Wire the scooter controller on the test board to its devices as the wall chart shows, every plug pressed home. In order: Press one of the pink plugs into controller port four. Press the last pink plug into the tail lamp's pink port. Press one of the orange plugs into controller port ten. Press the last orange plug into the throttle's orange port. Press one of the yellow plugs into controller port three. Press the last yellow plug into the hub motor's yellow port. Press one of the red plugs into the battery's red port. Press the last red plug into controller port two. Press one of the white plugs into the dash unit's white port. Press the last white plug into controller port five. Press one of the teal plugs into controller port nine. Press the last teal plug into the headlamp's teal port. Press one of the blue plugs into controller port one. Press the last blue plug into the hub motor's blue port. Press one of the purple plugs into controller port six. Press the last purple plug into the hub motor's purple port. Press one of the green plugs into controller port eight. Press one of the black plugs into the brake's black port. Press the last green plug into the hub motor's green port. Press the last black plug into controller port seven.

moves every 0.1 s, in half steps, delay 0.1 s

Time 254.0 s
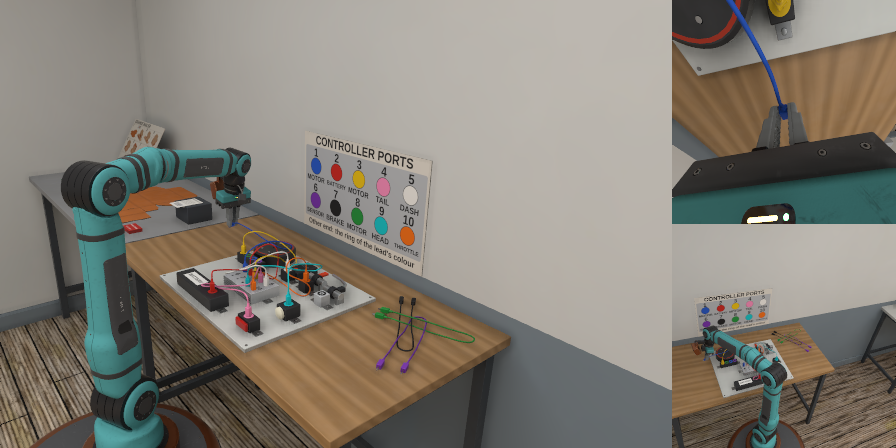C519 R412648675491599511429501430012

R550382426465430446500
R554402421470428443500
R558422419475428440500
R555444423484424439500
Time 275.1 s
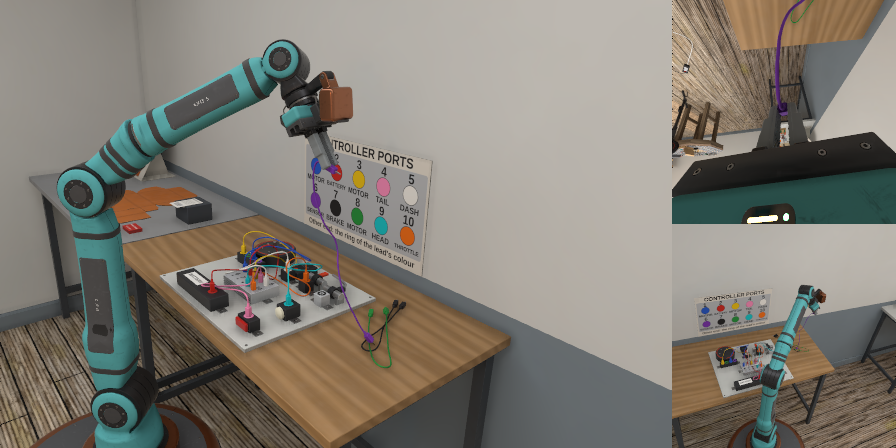C519 R499555514541585466564500577012

R515422490
R514426491
R511440491
R506454495
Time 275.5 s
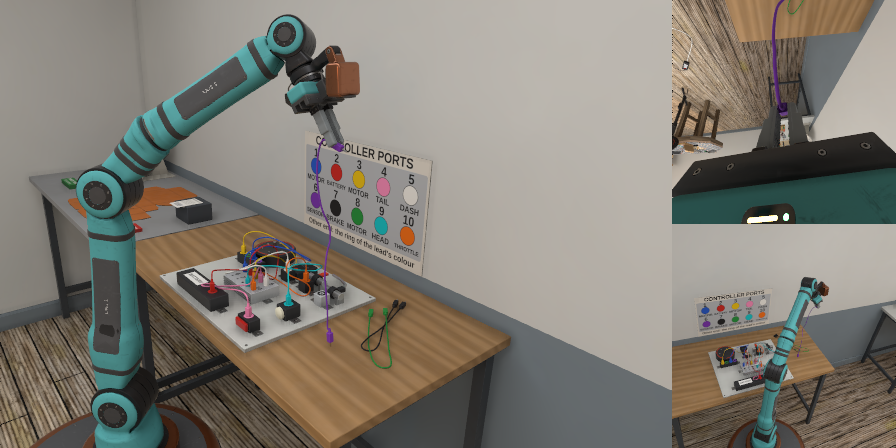C519 R502545513542584466564500577012

R502472496
hold
hold
hold
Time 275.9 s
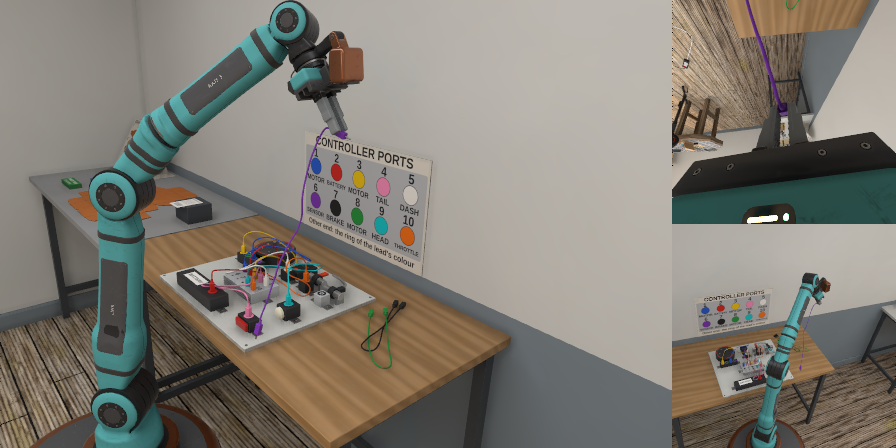C519 R503540512542584466564500577012

hold
hold
hold
hold
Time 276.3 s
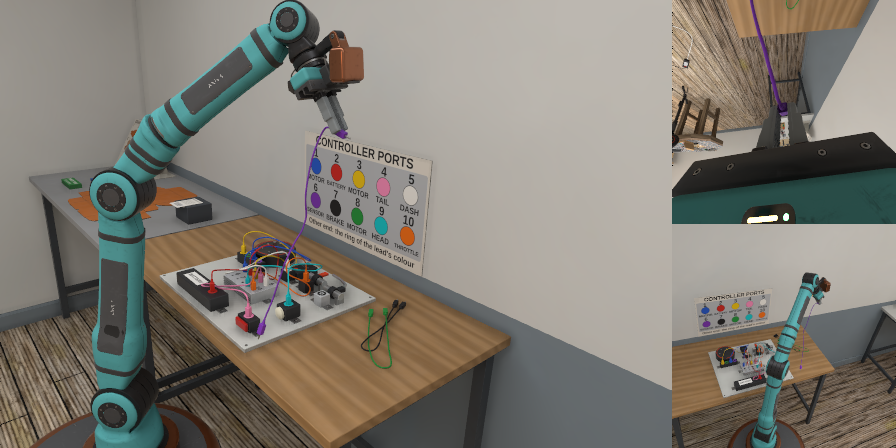C519 R503539512542584466564500577012

hold
hold
hold
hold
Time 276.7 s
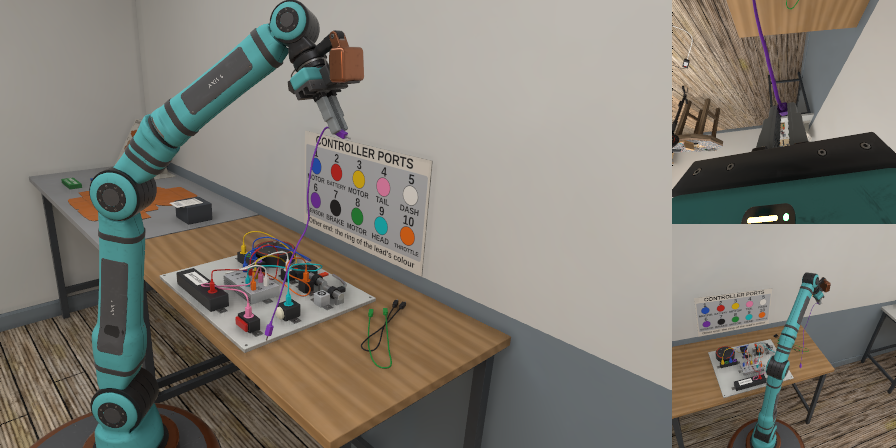C519 R503539512542584466564500577012

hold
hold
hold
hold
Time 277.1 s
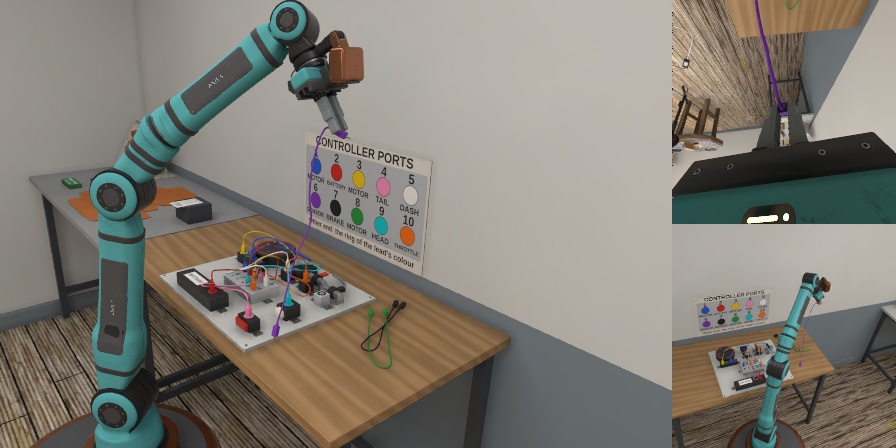C519 R503539512542584466564500577012

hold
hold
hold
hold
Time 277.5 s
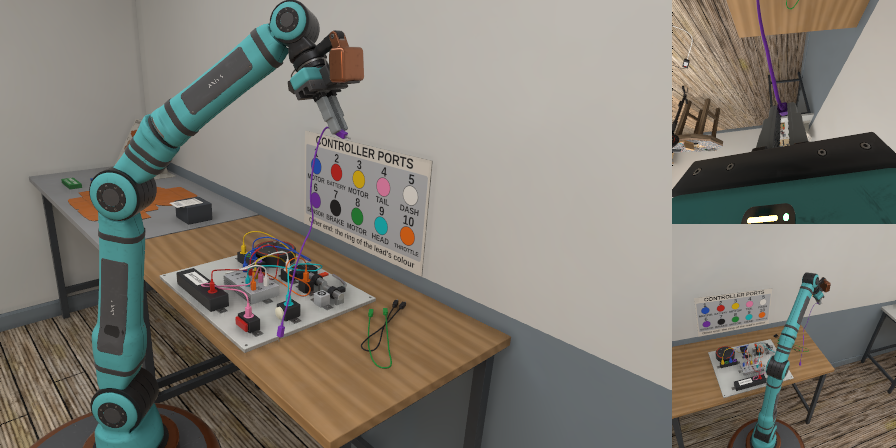C519 R503539512542584466564500577012

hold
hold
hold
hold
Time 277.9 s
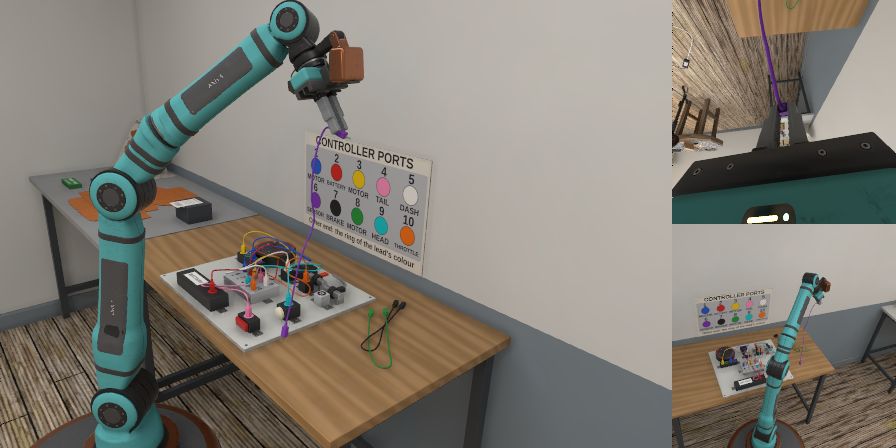C519 R503539512542584466564500577012

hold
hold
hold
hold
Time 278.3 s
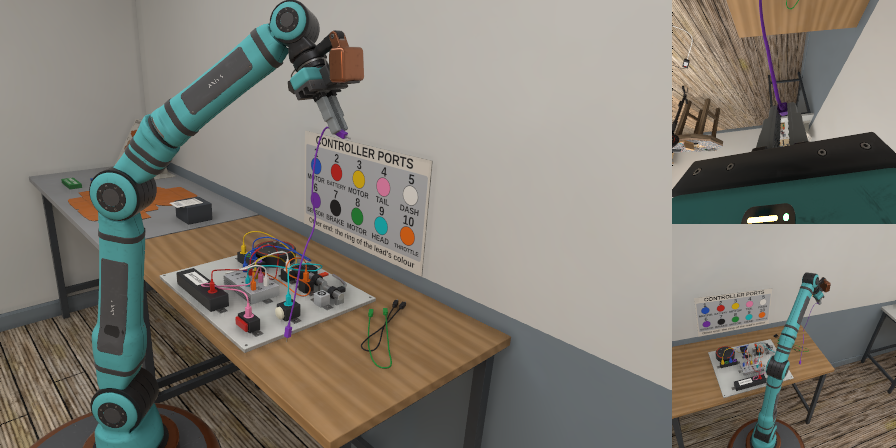C519 R503539512542584466564500577012

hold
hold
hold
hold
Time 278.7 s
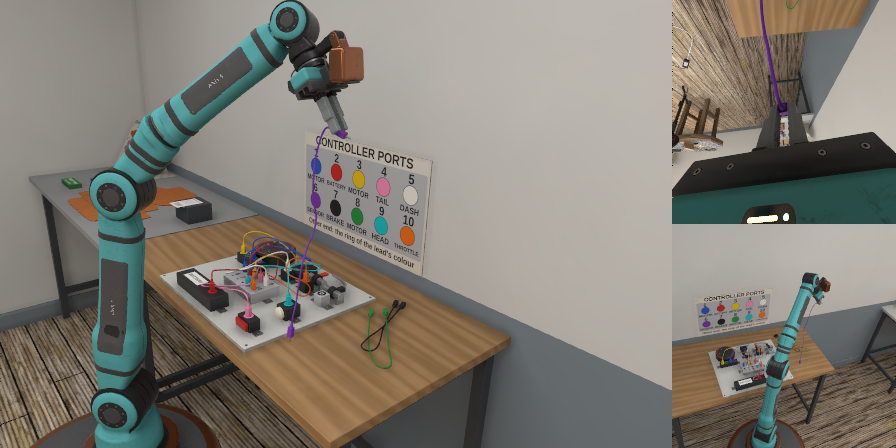C519 R503539512542584466564500577012

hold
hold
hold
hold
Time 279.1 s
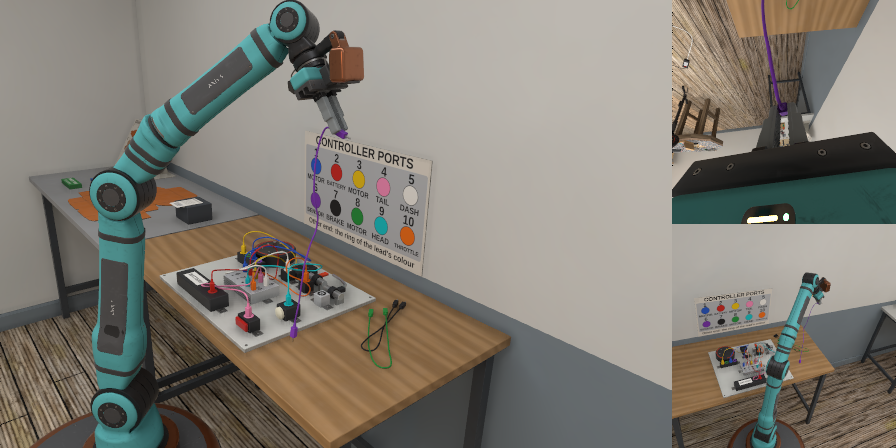C519 R503539512542584466564500577012

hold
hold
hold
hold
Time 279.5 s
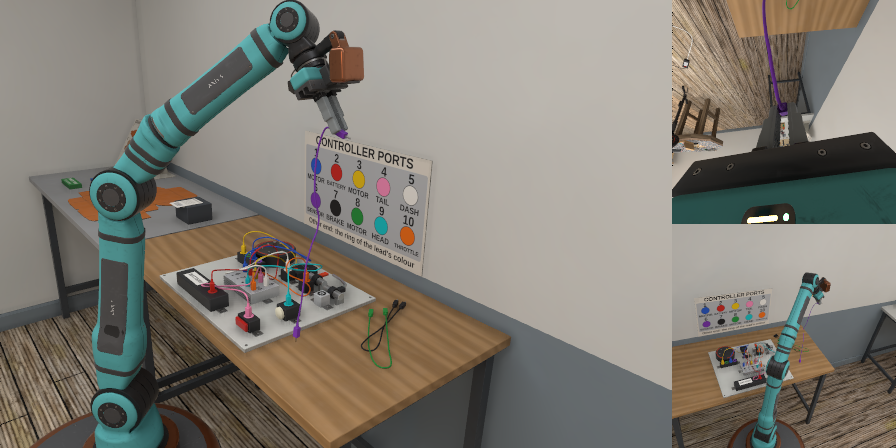C519 R503539512542584466564500577012

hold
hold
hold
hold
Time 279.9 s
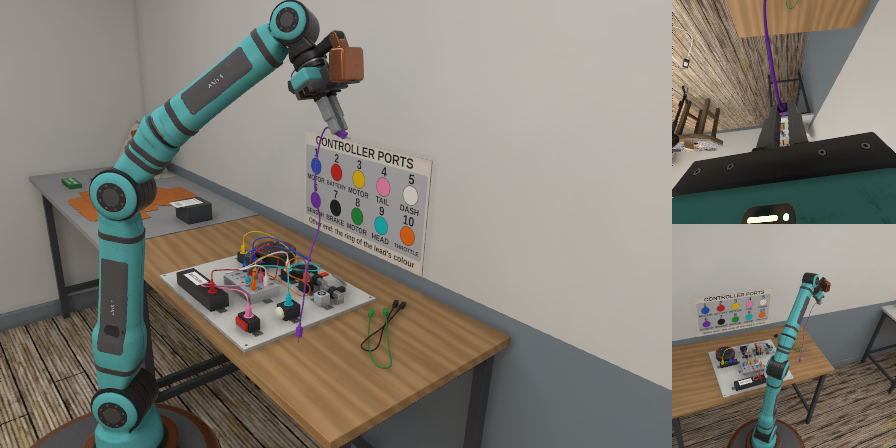C519 R503539512542584466564500577012

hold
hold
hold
R501496504501494502500
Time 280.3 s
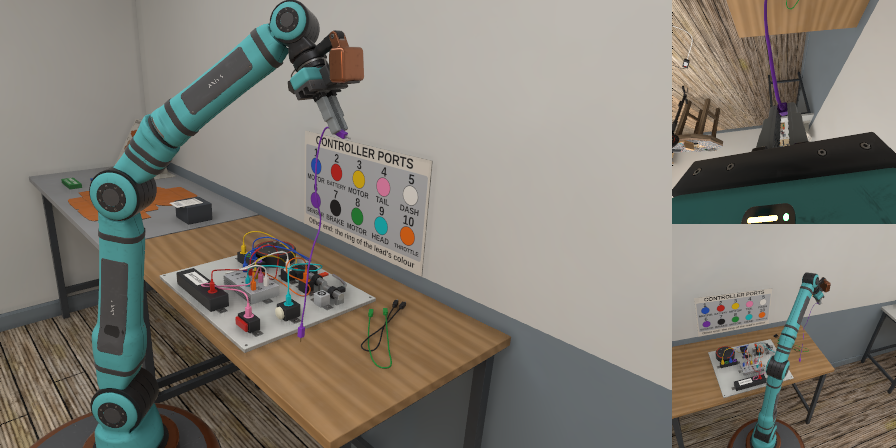C519 R503539512542584466564500577012

R508496509503488503500
R521496519504474505500
R534498530505462509500
R547500540506448511500
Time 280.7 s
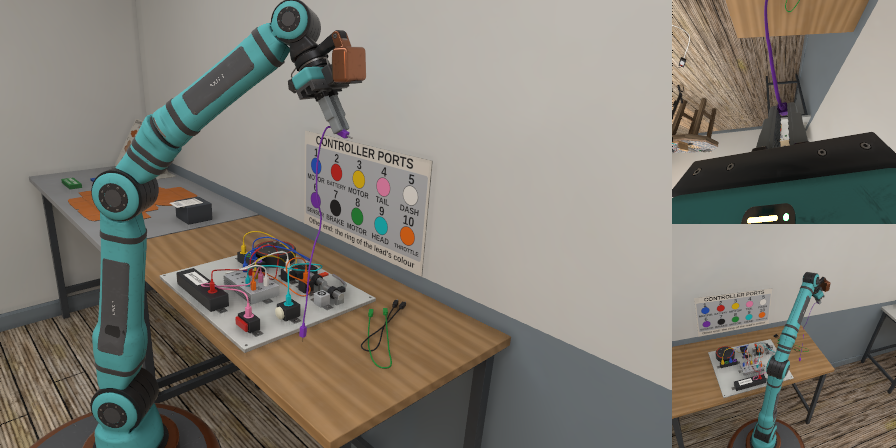C519 R505539514542585470558500582012

R559502549506438513500
R564504555507434512500
R567504559506432513500
R566508559504434511500
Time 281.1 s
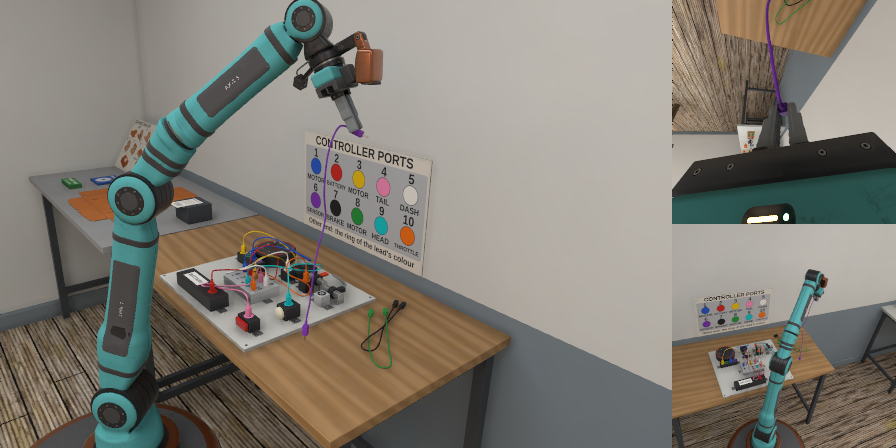C519 R514540521543589486530501595012

R565512557503436510500
R560522552502436510500
R553534547501436508500
R540554542500436510500
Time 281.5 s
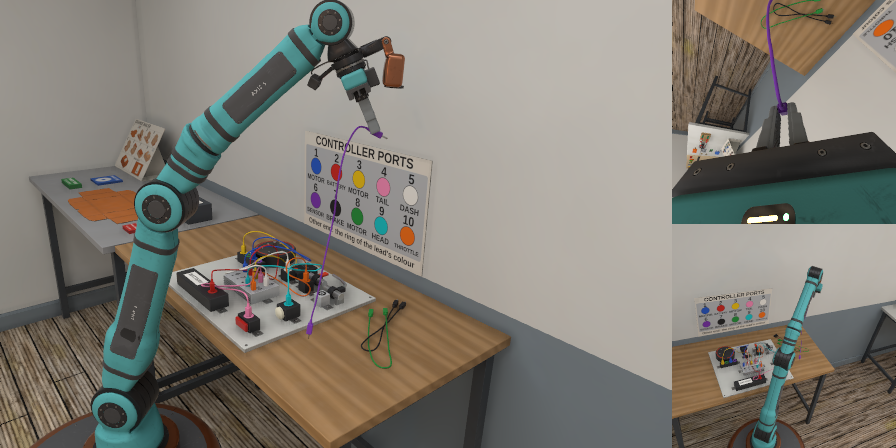C519 R524542529540591501497501600012

R527572538499434510500
R502592541498430510500
R474606547497426512500
R437616559496420511500
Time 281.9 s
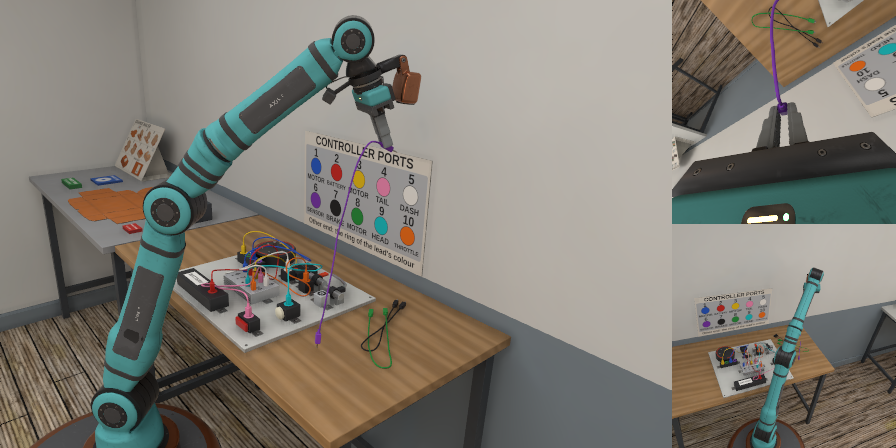C519 R529554535533594513463500593012

R405622571493416510500
R381620583492412509500
R364616590491412508500
R355612596487418510500
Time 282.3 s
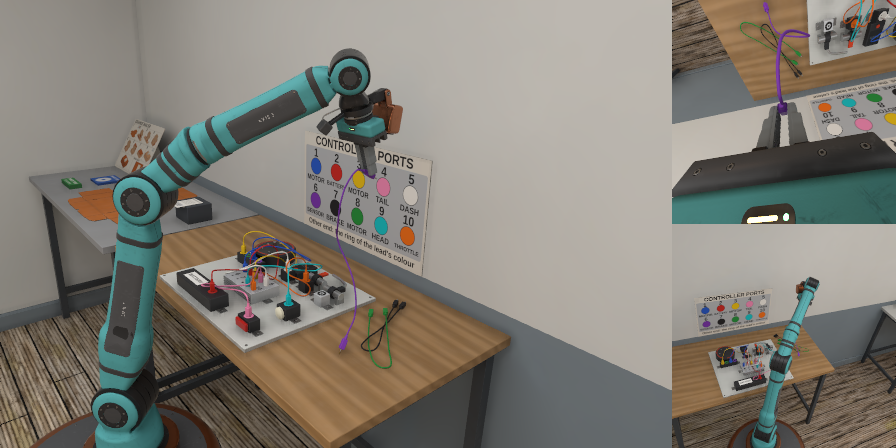C519 R518570544522595520431500572012

R351610596480426514500
R348610597470444517500
R350608594458460520500
R354604590450476519500
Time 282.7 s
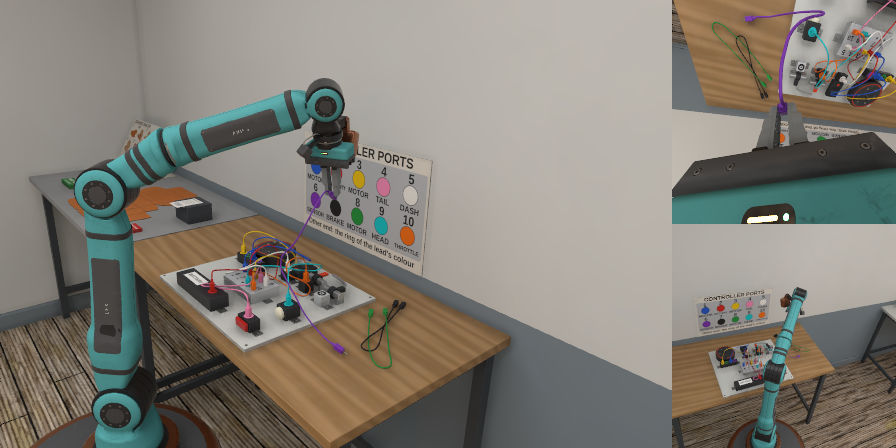C519 R497587559508598517408501539012

R360598588446486520500
R362596586445488518500
R363596586446486515500
R363596586453476510500
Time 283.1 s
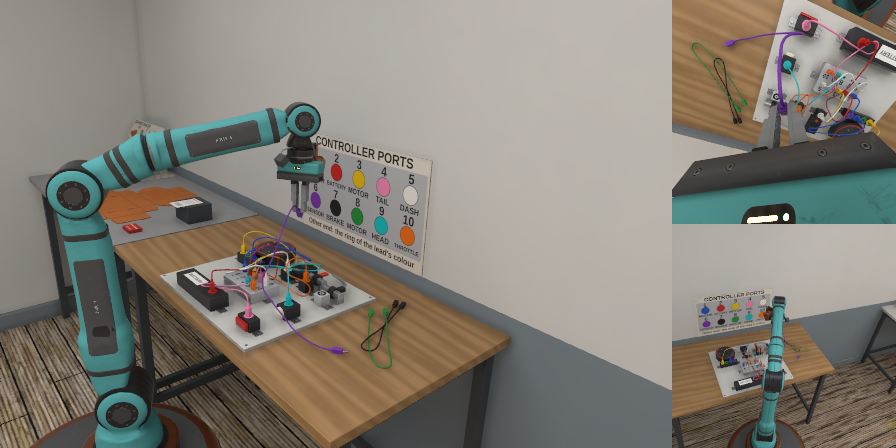C519 R476604573497600491404500528012

R362596588460464507500
R365596587466454506500
R370594584470450504500
R375590582470450502500
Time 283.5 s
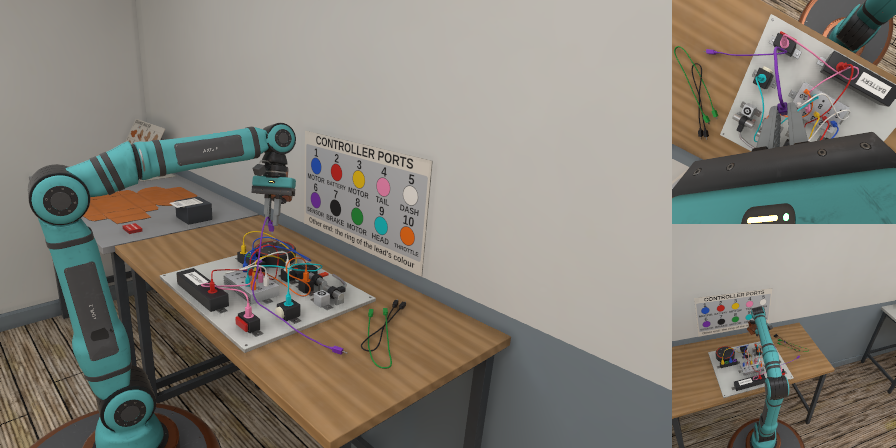C519 R455619586496594466401501513012

R382586579466454500500
R389584573462458498500
R401586565462462495500
R414588557465466493500
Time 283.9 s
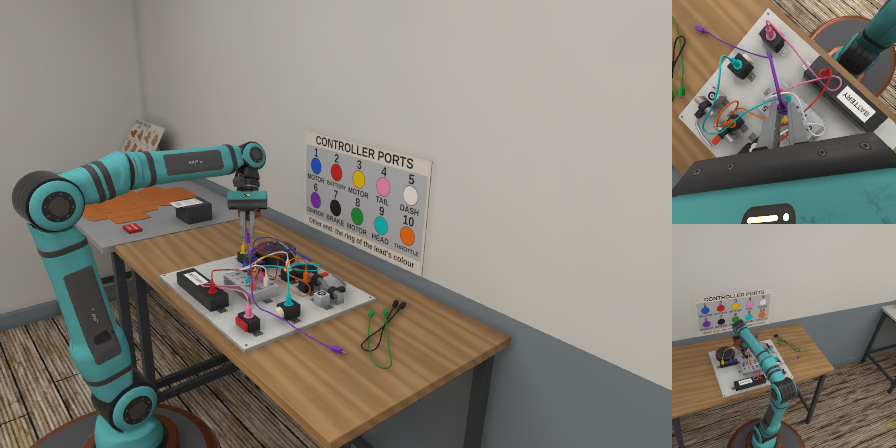C519 R437632598507586450401501487012

R435586543472474495500
R456582529482482496500
R477572515
R490562505
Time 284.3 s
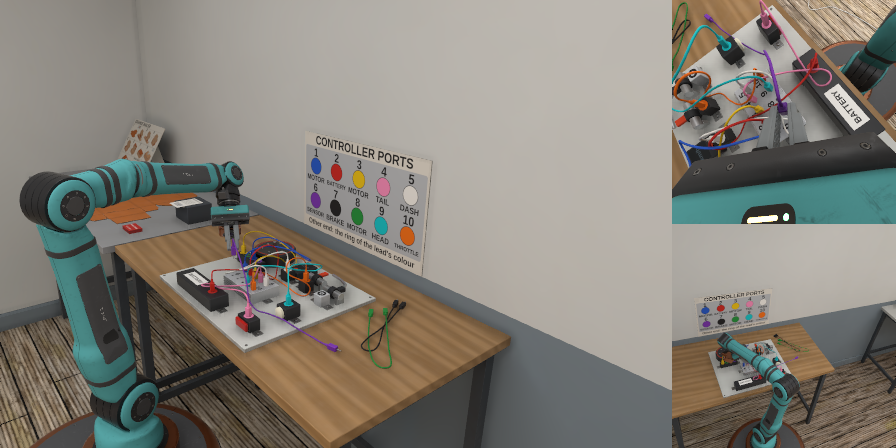C519 R426647606519576438404500471012

R496548501500498500500
R497536501
R498524499
R498516499
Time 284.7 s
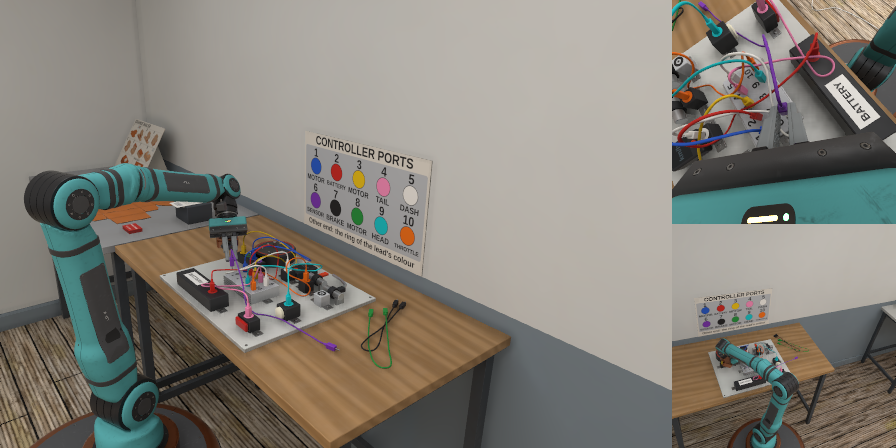C519 R425654607520576438405500469012

hold
hold
hold
hold
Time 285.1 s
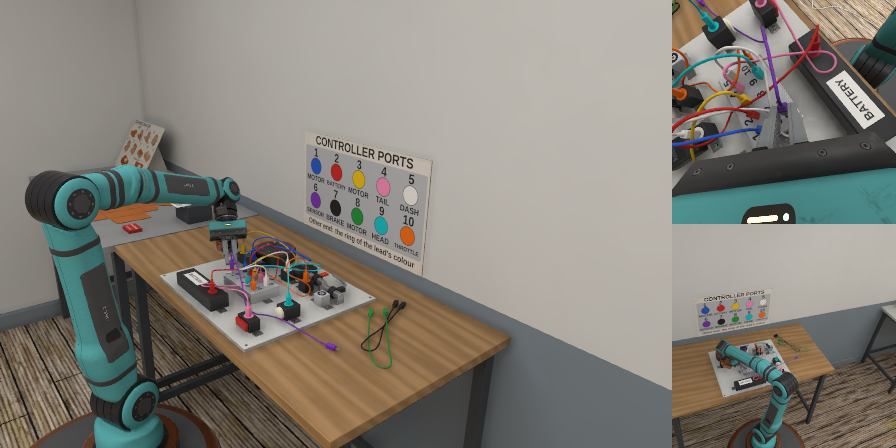C519 R425656607520576438405500469012

hold
hold
R501500498
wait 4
R499490497500488500500
R498482499500474500500
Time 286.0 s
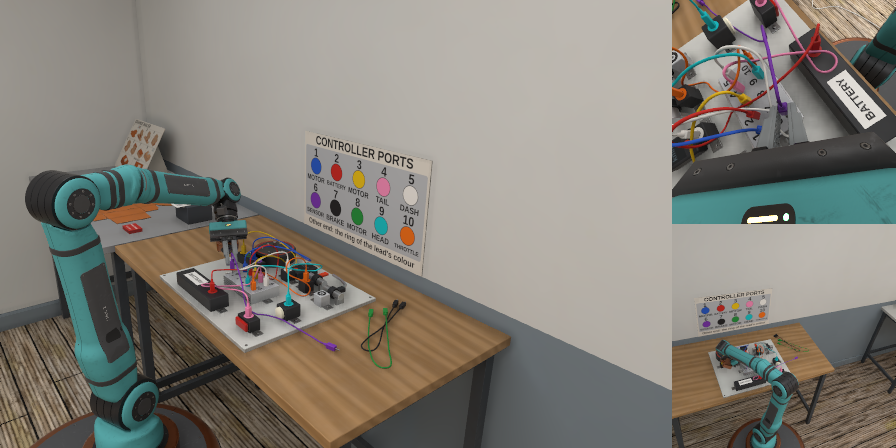C519 R425657607520576438405500469012

R498478506500450500500
R500482513500428500500
R501496518500416500500
R499508518500412500500
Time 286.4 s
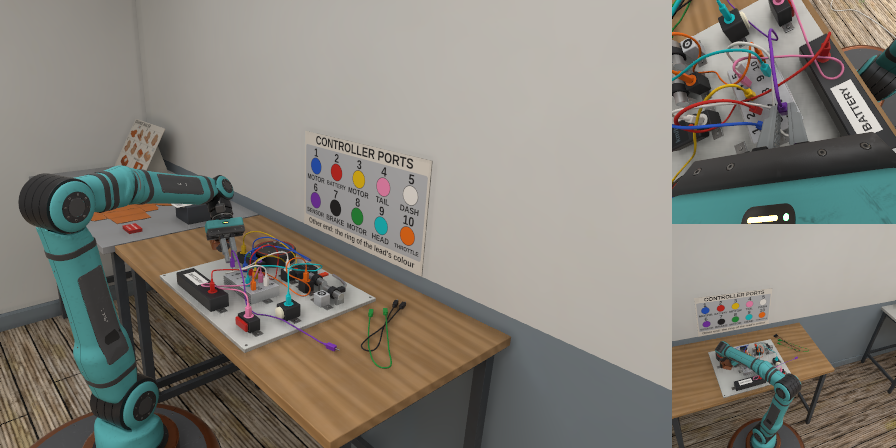C519 R425654607532576443413500451012

R497520510502422501500
R494526500503436500500
R490522485503456500500
R486512471
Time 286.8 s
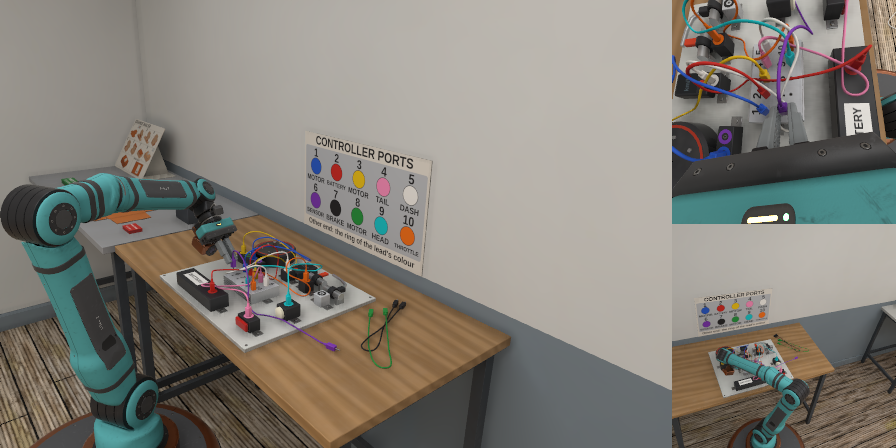C519 R425657609554576463443500418012

R480506463
R480500459
R480500463
R483498468
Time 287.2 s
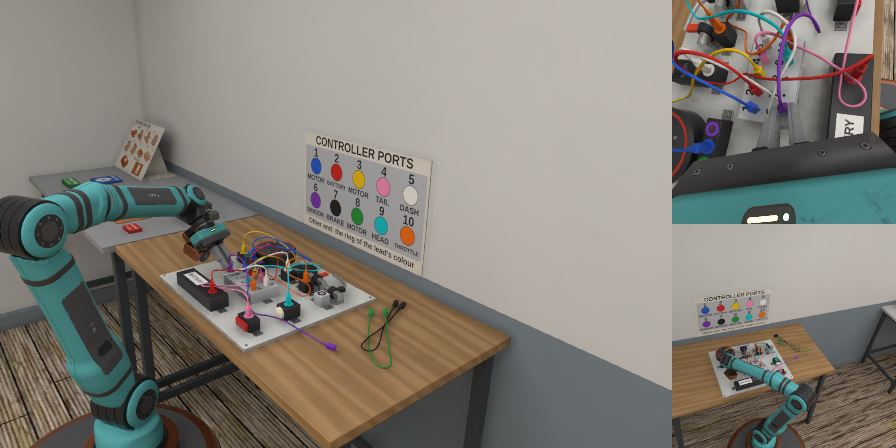C519 R422658604556576468450500414012

R492498482
R498498497
R506498510
R509500520
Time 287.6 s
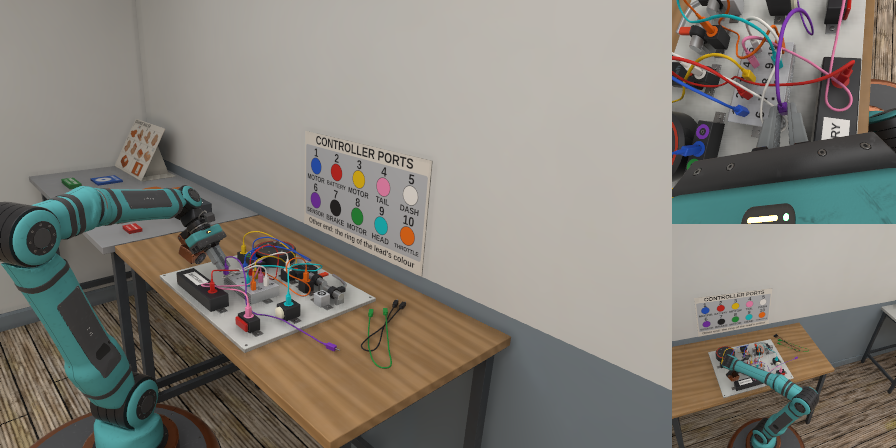C519 R421658602556576468449500414012

R512500525
R513498527
R514498524
R511498519
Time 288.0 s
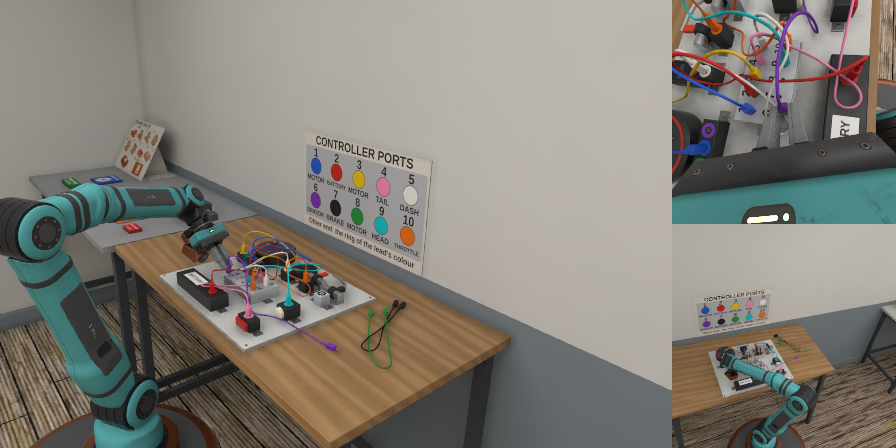C519 R423659605556576467449500414012

R507498512
hold
hold
hold
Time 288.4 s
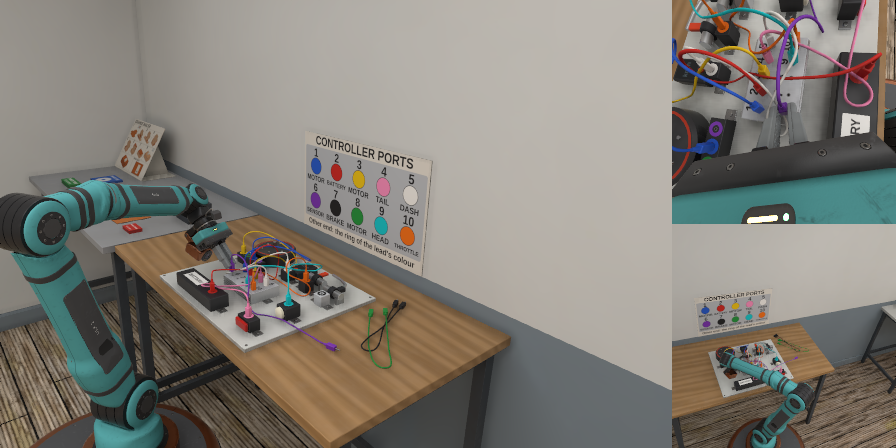C519 R424658608556576467449500414012

hold
R498488497
R496478498
R495462496
R496456498
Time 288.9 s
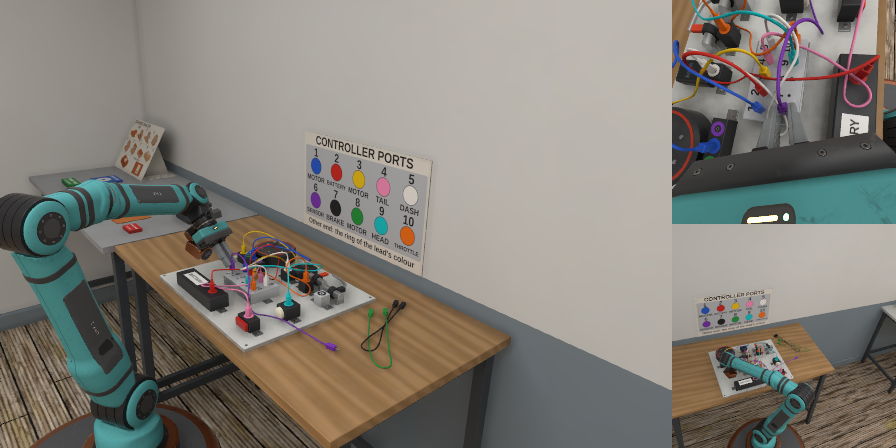C519 R424656607556576467449500414012

R498460504
R498474513
R499486519
R501494521
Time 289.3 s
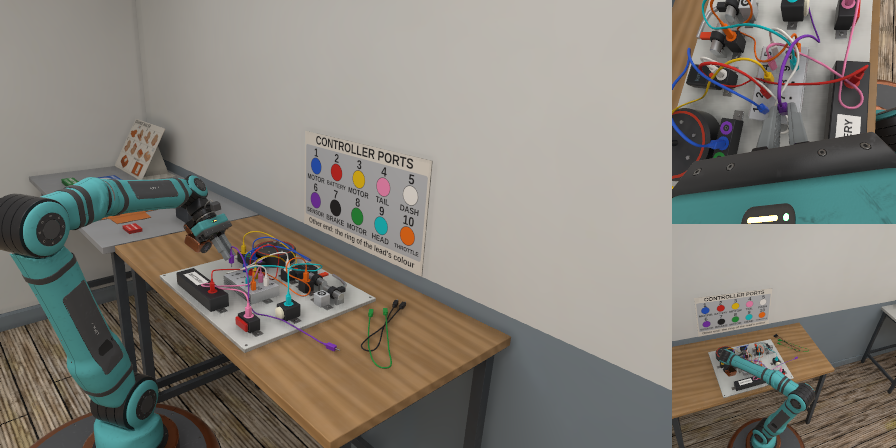C519 R424652608556576467449500414012

R499498514
hold
hold
hold
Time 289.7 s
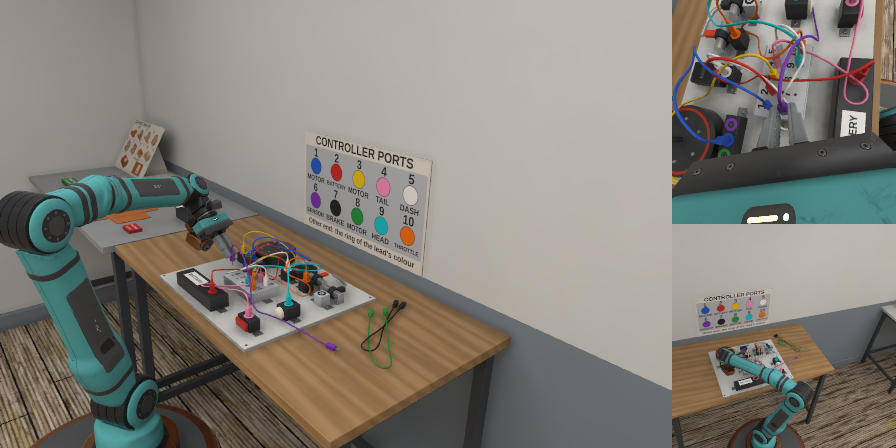C519 R424652611556576467449500414012

hold
R499506498
R499512498
R499524498
R500530500
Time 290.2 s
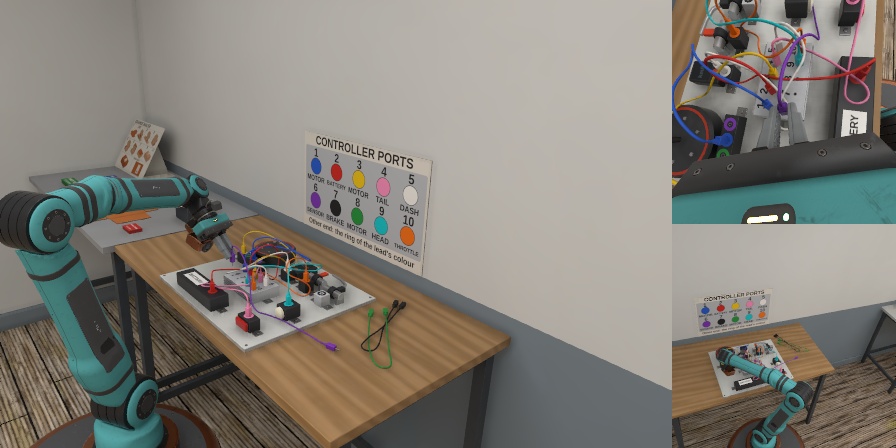C519 R424653611556576467449500414012

R500532500
R499528498
R498518492
R495508484500498500500
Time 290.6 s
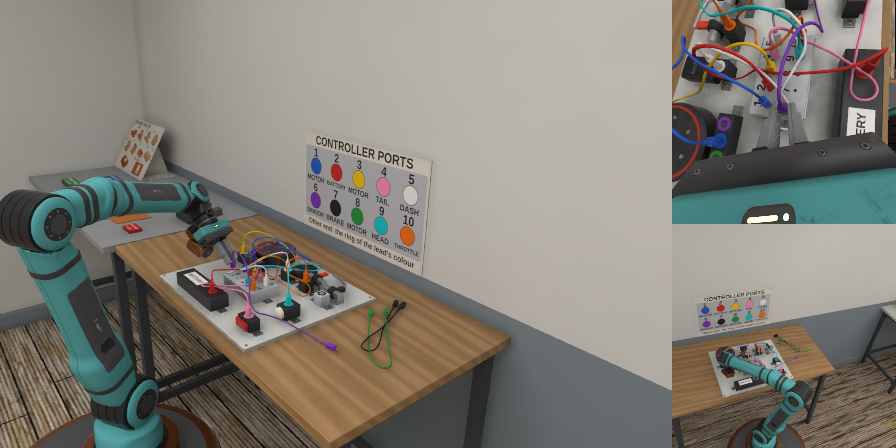C519 R424658611556576467449500414012

R494502474
R492498467500496500500
R492498463
R491498461500496500500
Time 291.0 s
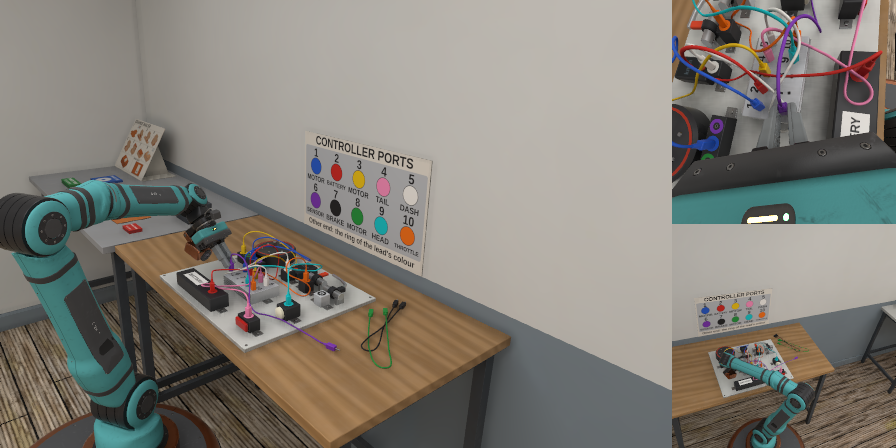C519 R423658607556576468450500413012

R493498463
R494498469500496500500
R497498483
R501498497
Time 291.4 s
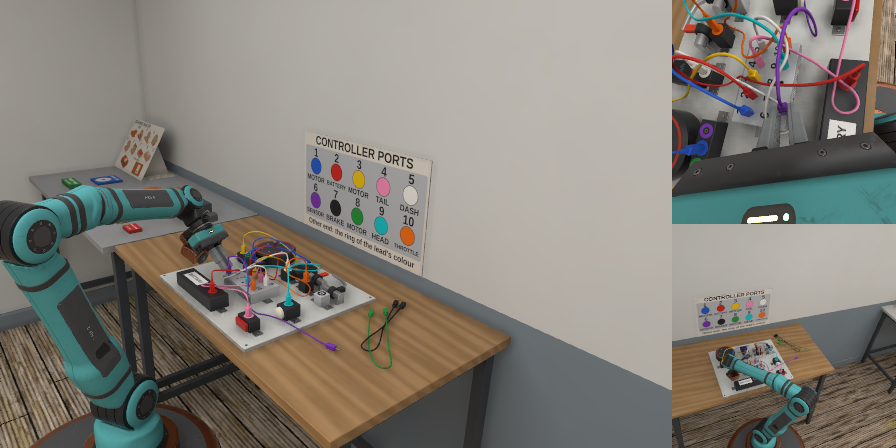C519 R423658602557576469452500412012

R503500510
R505500518
R505500522500498500500
R506498524
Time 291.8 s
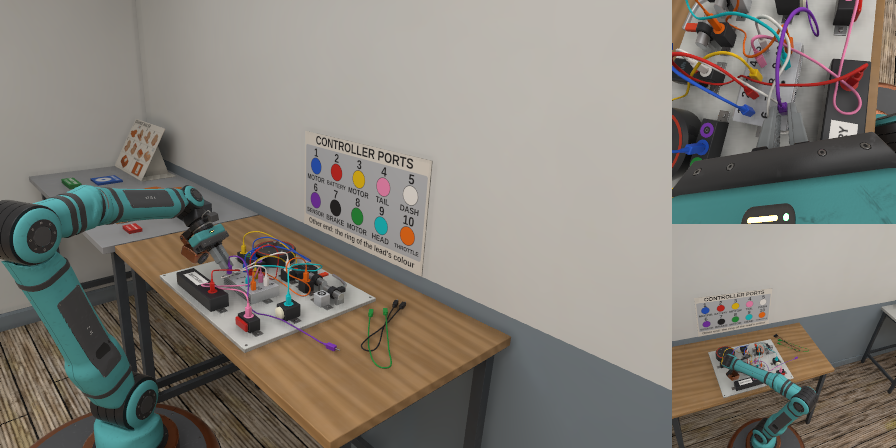C519 R423659604557576469453500412012

R505498522
R503498519500498500500
R502498512
hold
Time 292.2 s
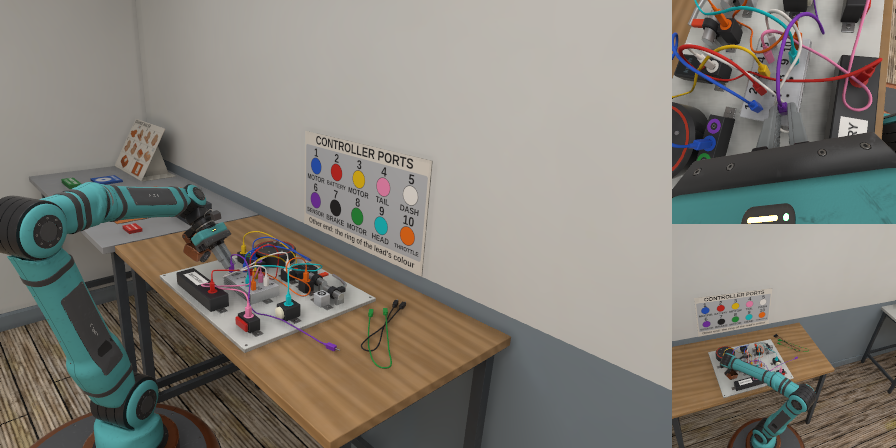C519 R424659607557576470454500411012

hold
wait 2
R499500498
R499504498
R499506498
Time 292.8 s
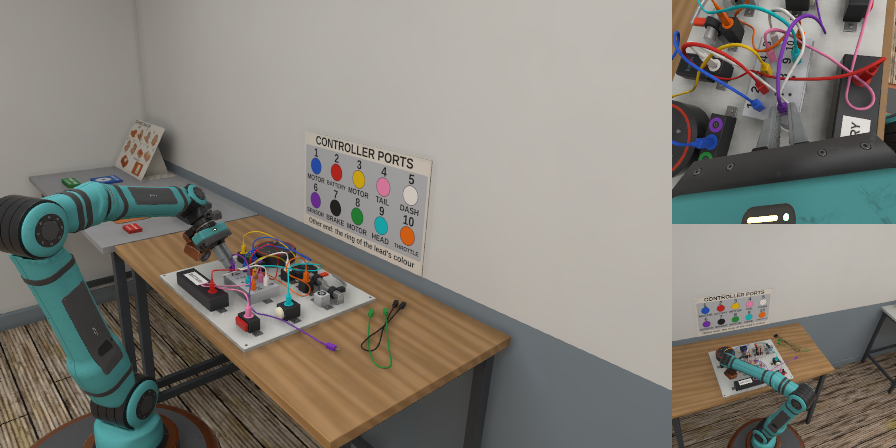C519 R424659608557576470454500411012

R500508500
hold
hold
hold
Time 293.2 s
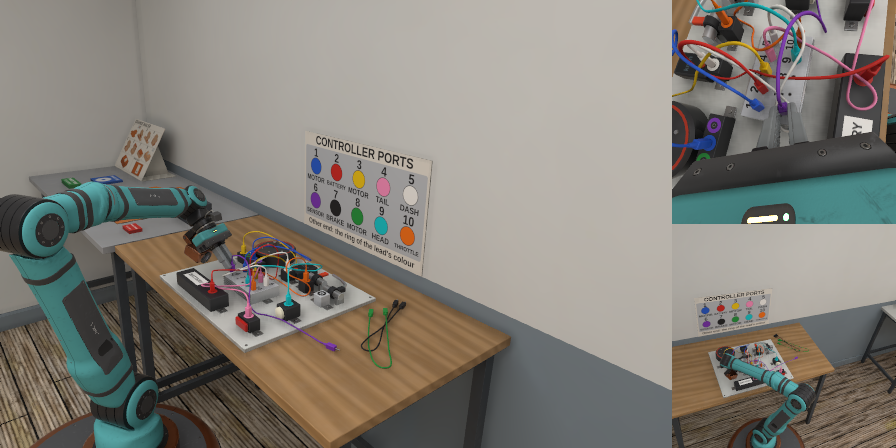C519 R424660608558576470454500411012

hold
R499506498
R499510498
R499516498
R499518498
R499520498
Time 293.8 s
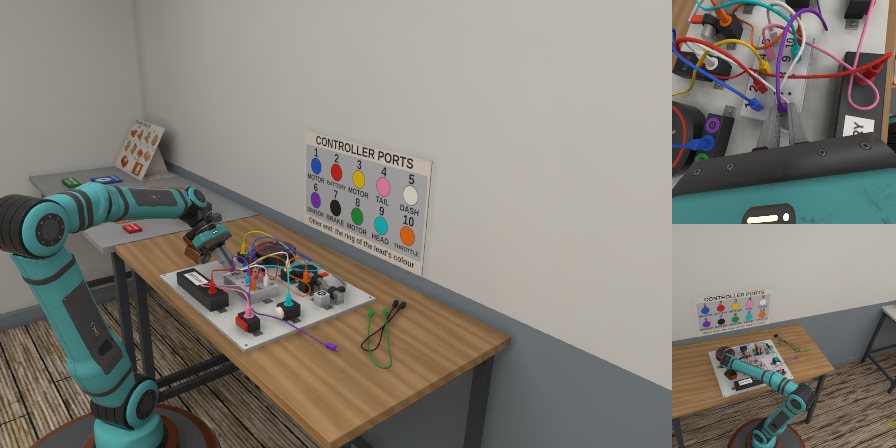C519 R424661608558576470454500411012

R499522498
hold
R499512498
R499508498
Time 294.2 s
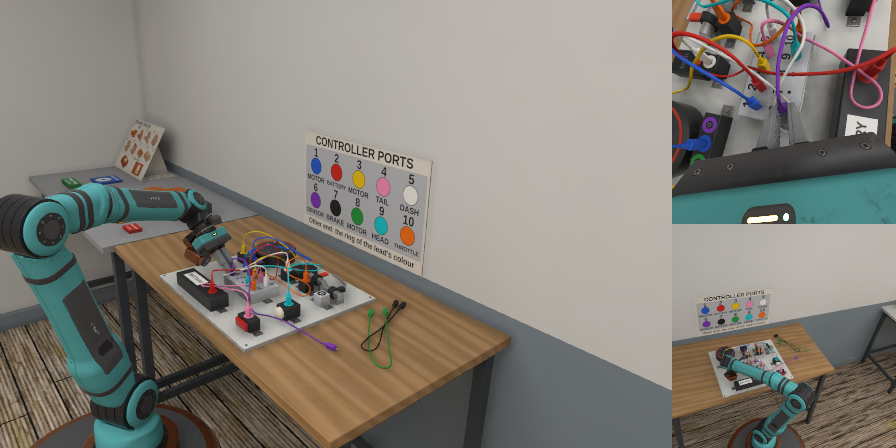C519 R424662608559575470454500411012

R499504498
R499500498
R499496498
R499494498
hold
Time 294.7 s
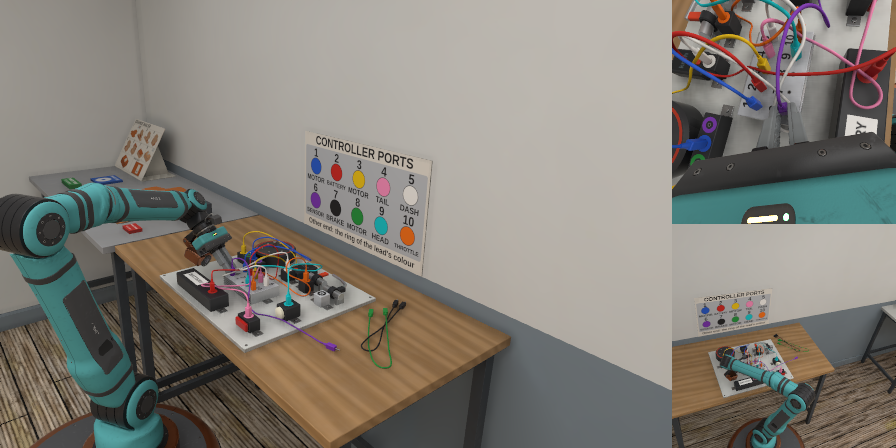C519 R424662608558576470454500411012

hold
R499494498500500500510
R497494499500500500507
R497496499
